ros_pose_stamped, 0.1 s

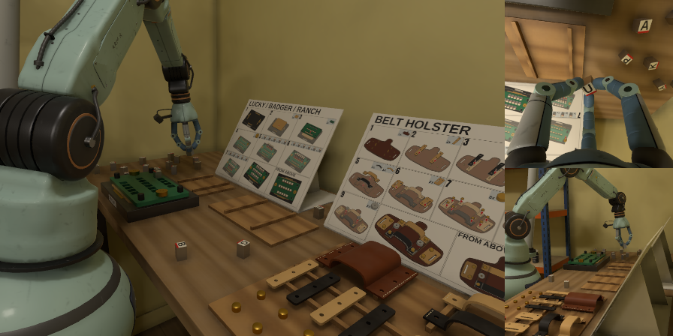R 395 419 113, 14 2 -99, 40 91 7, 18, tips 0 -18 146, 13 8 146, -15 9 146. Base. Camera -66 -531 337, 59 76 -27, 80 -60 3
pose: {position: {x: 0.3950, y: 0.4189, z: 0.1133}, orientation: {x: 0.207, y: 0.976, z: 0.023, w: 0.069}}
gripper: {position: 0.0176}
thumb: {thumb_x: 0.0000, thumb_y: -0.0175, thumb_z: 0.1459}
index: {index_x: 0.0132, index_y: 0.0076, index_z: 0.1457}
middle: {middle_x: -0.0151, middle_y: 0.0089, middle_z: 0.1460}
base: {forward: 0.0000, left: 0.0000, turn_left: 0.000}

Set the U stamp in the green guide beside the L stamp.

pose: {position: {x: 0.3694, y: 0.4055, z: 0.1133}, orientation: {x: -0.030, y: 0.997, z: -0.005, w: 0.069}}
gripper: {position: 0.0025}
thumb: {thumb_x: 0.0000, thumb_y: -0.0105, thumb_z: 0.1429}
index: {index_x: 0.0060, index_y: 0.0035, index_z: 0.1424}
middle: {middle_x: -0.0060, middle_y: 0.0021, middle_z: 0.1411}
base: {forward: 0.0000, left: -0.0001, turn_left: 0.000}
